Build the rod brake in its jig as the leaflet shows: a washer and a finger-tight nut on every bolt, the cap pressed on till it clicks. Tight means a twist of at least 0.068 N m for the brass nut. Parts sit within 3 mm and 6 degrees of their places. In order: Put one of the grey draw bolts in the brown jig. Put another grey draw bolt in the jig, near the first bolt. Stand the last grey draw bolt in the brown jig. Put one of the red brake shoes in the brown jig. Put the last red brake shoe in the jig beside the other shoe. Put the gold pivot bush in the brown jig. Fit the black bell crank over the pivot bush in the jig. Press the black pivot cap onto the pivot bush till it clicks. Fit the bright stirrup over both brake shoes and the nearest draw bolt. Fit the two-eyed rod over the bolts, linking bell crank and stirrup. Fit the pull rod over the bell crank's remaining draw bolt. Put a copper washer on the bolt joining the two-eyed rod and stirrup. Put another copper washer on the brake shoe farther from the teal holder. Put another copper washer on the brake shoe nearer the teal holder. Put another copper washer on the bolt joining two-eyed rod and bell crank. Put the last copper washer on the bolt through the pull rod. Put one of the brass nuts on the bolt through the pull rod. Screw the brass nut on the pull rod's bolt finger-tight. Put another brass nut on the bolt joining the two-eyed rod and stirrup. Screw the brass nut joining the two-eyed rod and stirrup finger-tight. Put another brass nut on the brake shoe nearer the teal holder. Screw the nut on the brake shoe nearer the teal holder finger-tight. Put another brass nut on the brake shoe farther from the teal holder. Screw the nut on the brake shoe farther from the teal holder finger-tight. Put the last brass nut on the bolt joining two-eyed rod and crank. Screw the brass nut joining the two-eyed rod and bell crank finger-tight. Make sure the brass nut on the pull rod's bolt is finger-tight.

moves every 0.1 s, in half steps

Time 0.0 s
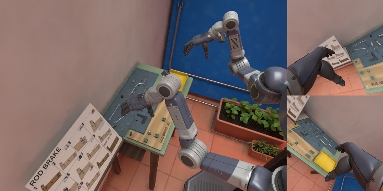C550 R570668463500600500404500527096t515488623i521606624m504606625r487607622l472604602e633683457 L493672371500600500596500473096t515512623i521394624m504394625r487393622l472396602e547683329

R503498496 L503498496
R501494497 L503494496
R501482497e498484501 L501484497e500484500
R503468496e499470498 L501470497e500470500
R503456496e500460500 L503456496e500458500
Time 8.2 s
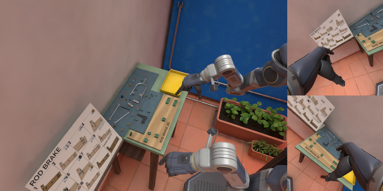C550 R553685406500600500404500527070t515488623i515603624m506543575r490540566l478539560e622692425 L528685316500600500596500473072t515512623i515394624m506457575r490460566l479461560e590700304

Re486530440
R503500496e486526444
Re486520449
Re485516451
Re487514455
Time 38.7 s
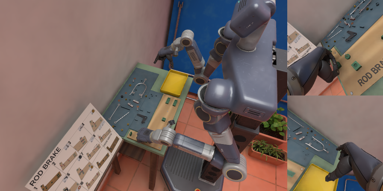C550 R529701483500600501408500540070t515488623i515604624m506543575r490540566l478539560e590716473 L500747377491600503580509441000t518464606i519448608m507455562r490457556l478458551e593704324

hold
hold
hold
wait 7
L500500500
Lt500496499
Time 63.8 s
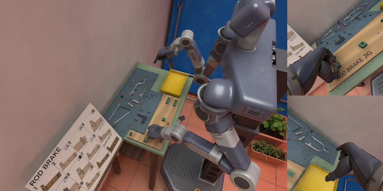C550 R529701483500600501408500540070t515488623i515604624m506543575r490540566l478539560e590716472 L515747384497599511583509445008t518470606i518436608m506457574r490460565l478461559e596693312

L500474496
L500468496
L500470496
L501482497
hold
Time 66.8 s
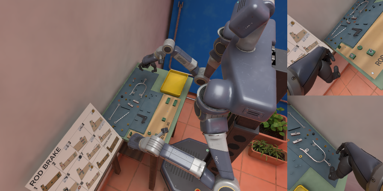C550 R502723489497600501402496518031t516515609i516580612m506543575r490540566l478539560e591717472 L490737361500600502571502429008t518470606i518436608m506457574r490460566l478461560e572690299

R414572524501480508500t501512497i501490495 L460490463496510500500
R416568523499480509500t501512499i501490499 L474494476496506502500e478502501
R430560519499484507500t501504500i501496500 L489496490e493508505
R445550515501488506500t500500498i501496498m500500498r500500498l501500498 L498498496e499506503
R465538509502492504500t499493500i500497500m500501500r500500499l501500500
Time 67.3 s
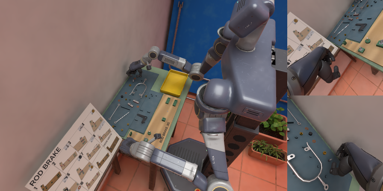C550 R481741495492600500400492502013t517528606i517569607m506543574r490540566l479539560e583713478 L483736355500600500566500425008t518470606i518436608m506457574r490460566l478461560e567690298

R481524506t500499500i500495500
R493512503t500502501i500496501m500500501r500500501
Rt501504500
Rt500504500
Rt501507497i501493497m500500498r500500499l500500498
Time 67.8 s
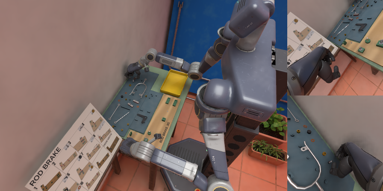C550 R478744495492600500400492500011t517528607i518564608m506543574r490540566l479539560e582712479 L483736355500600500567500425008t518470606i518436608m506457574r490460566l478461560e567690298

Rt500502500i500499500m500501500r499500500l500500499
Rt501503499i501496499m500500499r500500499
Rt500498501i499503501m500500501r500500501l500500501
R503498501
Ri499503501
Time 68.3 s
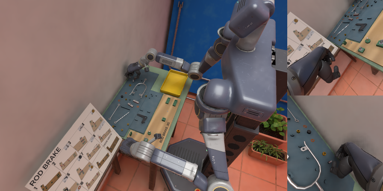C550 R478744495491600500400491500007t518531606i518562607m506543574r490540566l479539560e582712479 L483736355500600500567500425008t518470606i518436608m506457574r490460566l478461560e567690298

hold
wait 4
R504516498499506503500
R506532498499512503500
R506532498500510500500
R502522499500504500500
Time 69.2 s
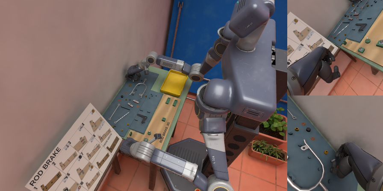C550 R478749495490600500401490506008t518530606i518564608m506543574r490540566l479539560e583714477 L483736355500600500567500425008t518470606i518436608m506457574r490460566l478461560e567690298

R502514499
hold
R503498501
Rt500504500i501496500
Rt500505500i501495500
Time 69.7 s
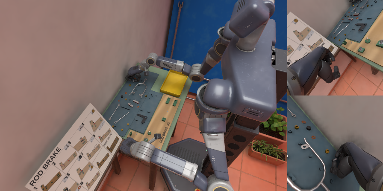C550 R478751495491600500401491506006t518532606i518562608m506543574r490540566l479539560e584714476 L483736355500600500567500425008t518470606i518436608m506457574r490460566l478461560e567690298

Ri501495500
Ri500495500
Ri500495500
Rt500501500i500495500
Rt500502500i501495499
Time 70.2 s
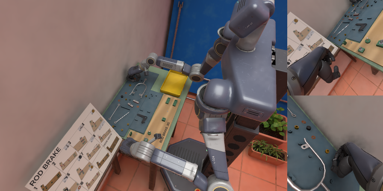C550 R478751495491600500401491506000t518536606i519555608m506543574r490540566l479539560e584714476 L483736355500600500567500425008t518470606i518436608m506457574r490460566l478461560e567690298

Rt500503500i501496499
Rt500499500i500499499
Rt500502498i500498498m500500499r500500498l500500499
Rt501503497i501496497m500500497r500500497l501500497
Ri501496498
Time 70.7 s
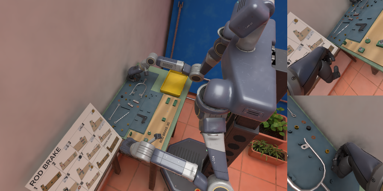C550 R478751495491600500401491506000t518536605i519553607m506543573r490540565l479539559e584714476 L483736355500600500567500425008t518470606i518436608m506457574r490460566l478461560e567690298

Rt501504499m500500497r500500497
R502496499m500500497r500500497l501500497
R504476498t500504499m500500497
R508454492i500496498m500500497r500500497
R518440475499500498500t500504498m500500497r500500497l500500498
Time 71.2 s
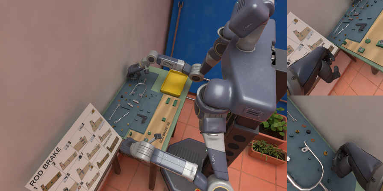C550 R479744494491600500401491507000t518537606i519553607m506544568r490540560l480539555e584714477 L483736355500600500567500425008t518470606i518436608m506457574r490460566l478461560e567690298

R530440452500500496500
R546462424501500493500m500500497r500501497l500500498
R560488402501502491500
R565500394501502491500
R564500392502500490500m500501498r499501499l500501499
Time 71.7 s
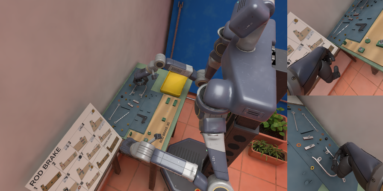C550 R493738470497600502400497508000t518537606i519553607m506544564r491541557l479539552e591718467 L484736355500600500567500425008t518470606i518436608m506457574r490460566l478461560e567690298

R564500392502500488500
R563502393500502489500
R563502394500502489500r500502499l500501499
R565500394502500488500
R565500394502500488500
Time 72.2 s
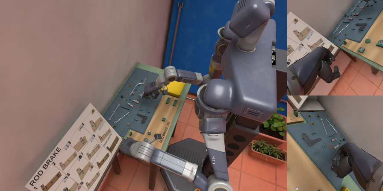C550 R511738441507600503401506509000t518537606i519553607m506545563r490543556l478541551e600720459 L483736355500600500567500425008t518470606i518436608m506457574r490460566l478461560e567690298

R563500394501500491500
R562500397501500491500
R560502402500502489500
R547516423501502491500
R532530449
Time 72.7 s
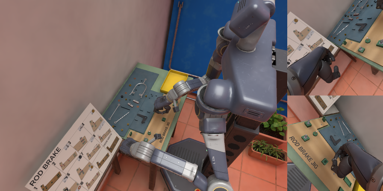C550 R526740416514599504401514510000t518537606i519553607m506545563r490543556l478541551e597719459 L483736355500600500567500425008t518470606i518436608m506457574r490460566l478461560e567690298

R519534472
R510528489i501497499l500501500
R506516498t500502499i500498500m500500501r500500501l500500501
Rm500500503r500499502l501500502
Rt501502499m500499504r500499503l501499503
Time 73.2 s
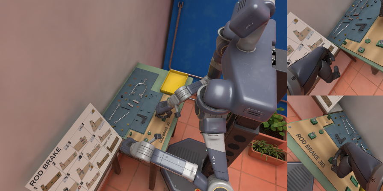C550 R528745413515599503402514510000t517537606i519553608m507544564r490542557l478541552e600720458 L483736355500600500567500425008t518470606i518436608m506457574r490460566l478461560e567690298

Rr500499503
hold
hold
hold
hold
R501498502496490502500
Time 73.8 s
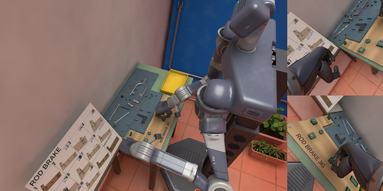C550 R528745413515599503402514510000t518537606i519553608m507544567r490542560l479541554e600720458 L483736355500600500567500425008t518470606i518436608m506457574r490460566l478461560e567690298

R502498504495480504500
R502498506496476506500
R502500506496478506500m500500502r500500501l500500501
R503504503497486503500
R503508501498496501500
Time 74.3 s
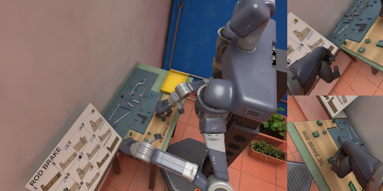C550 R527746414510599502401511492000t518537606i519553608m507543568r490542560l478541555e609719456 L484736355500600500567500425008t518470606i518436608m506457574r490460566l478461560e567690298

R503508501
R503506501
R501502502
R498500501
R498500501499500503500t499501500i500498499
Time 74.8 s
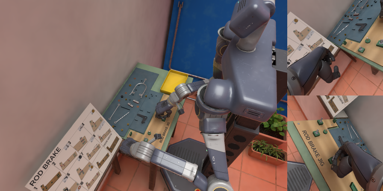C550 R527747414510599502401511492000t518538605i519552608m507543568r490542561l478541555e609719456 L483736355500600500567500425008t518470606i518436608m506457574r490460566l478461560e567690298

R500502500498500505500
R503502501498500512500t500502500
R504504500498500520500i500498499m500500499r500500499e566488472
R507504501497500528500i501497498l500500499
R509504501497500528500t500503499m500501498r500500498l500500498
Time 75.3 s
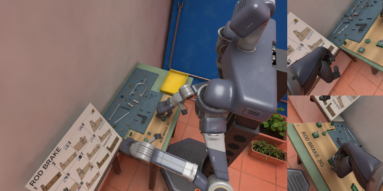C550 R527747414496600499400496491000t518538605i519551608m507543568r490542560l478541555e623717450 L484736355500600500567500425008t518470606i518436608m506457574r490460566l478461560e567690298

R507504501499500518500m500501498
Rt500503499i501495497m500501498r500501498
Rt500502500m500500498r499501498l500501498
Rt500502500m500500498
R503500501
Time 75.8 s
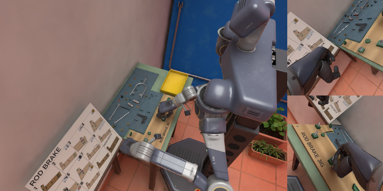C550 R527747414488599499401488491000t518540604i520551607m507544565r490543557l478541552e629715448 L483736355500600500567500425008t518470606i518436608m506457574r490460566l478461560e567690298

hold
R503500501t500503500m500501499r500501499
hold
R503500501
hold
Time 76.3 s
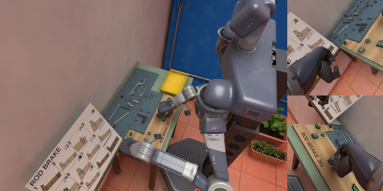C550 R527747414488599499401488491000t518540605i520551607m507545563r490543556l478542551e629715448 L483736355500600500567500425008t518470606i518436608m506457574r490460566l478461560e567690298

hold
hold
hold
Rt500501499i500497498m500499501r500499500
Rt500496501i499504499m500499505r500498504l500500501
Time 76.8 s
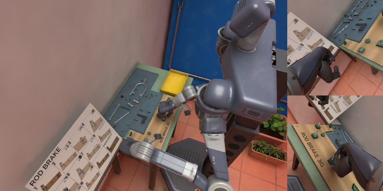C550 R527747414489599499401488491000t518540605i520551607m507545563r490543556l478542551e629715448 L483736355500600500567500425008t518470606i518436608m506457574r490460566l478461560e567690298

Rt500492502i498511500m500499508r500498507l501499504
Rt500490503i498512500m500501507r500498508l501498507
Rt500491503l501498506
Rt500495501i499504501m500500502r500499503
Rr500500502l500500502
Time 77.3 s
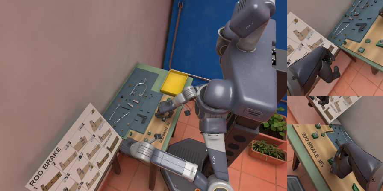C550 R527747414489599499401489491010t517529607i518563608m507545572r490540566l478539559e629715448 L483736355500600500567500425008t518470606i518436608m506457574r490460566l478461560e567690298

R501498502t500501499m500499501
R503500501m500499501
R504502500
R504504500m500500501
R503500503
R502490504m499500501
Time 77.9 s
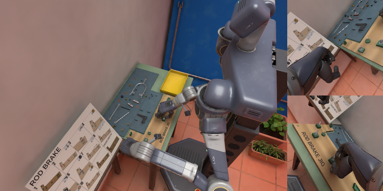C550 R527747414489599499401488491008t518530607i518564608m507544573r490540566l478540559e629715448 L483736355500600500567500425008t518470606i518436608m506457574r490460566l478461560e567690298

R502478504
R502470506
R502468506
R502474504
hold
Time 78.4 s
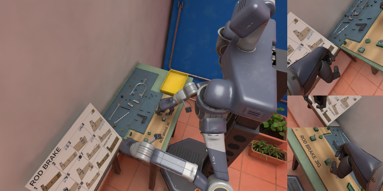C550 R527741415488599499401488491008t518530607i518564608m506544574r490540566l478540559e627715449 L483736355500600500567500425008t518470606i518436608m506457574r490460566l478461560e567690298

hold
hold
hold
hold
R501500502
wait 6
R503500501500490500500t499493501i499506499
